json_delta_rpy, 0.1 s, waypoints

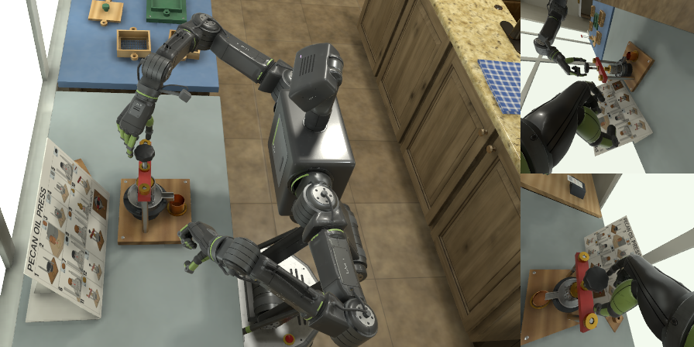R 489 -26 293, -1 0 -100, 57 82 0, 44, tips 15 6 124, 15 86 125, 6 44 74, -10 40 66, -22 39 60. L 375 317 291, 63 -1 -78, 0 100 -1, 33, tips 15 -14 109, 16 -81 110, 6 -43 74, -10 -40 66, -21 -39 60. Base. Camera 441 1003 1447, -18 -62 -77, -98 11 15

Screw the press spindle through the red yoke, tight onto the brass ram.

{"right": {"position": {"x": -15.0, "y": 22.6, "z": 0.5}, "rotation": {"roll": -0.2, "pitch": -0.3, "yaw": 1.5}, "thumb": {"thumb_x": -0.1, "thumb_y": -1.0, "thumb_z": 0.0}, "index": {"index_x": 0.1, "index_y": 0.6, "index_z": 0.0}, "middle": {"middle_x": -0.8, "middle_y": 0.1, "middle_z": -0.5}, "ring": {"ring_x": -0.1, "ring_y": -0.1, "ring_z": -0.5}, "little": {"little_x": 0.2, "little_y": 0.0, "little_z": 0.1}}, "left": {"position": {"x": -2.3, "y": -0.2, "z": 0.5}, "rotation": {"roll": 0.0, "pitch": -0.1, "yaw": 0.0}, "grip": 0.35, "thumb": {"thumb_x": -0.1, "thumb_y": 0.2, "thumb_z": 0.0}, "index": {"index_x": -0.1, "index_y": -0.2, "index_z": 0.5}, "middle": {"middle_x": 0.0, "middle_y": -0.1, "middle_z": -0.6}, "ring": {"ring_x": 0.0, "ring_y": 0.9, "ring_z": -0.5}, "little": {"little_x": -0.3, "little_y": -0.6, "little_z": -1.5}}, "base": {"forward": 0.1, "left": -0.4, "turn_left": 0.0}}
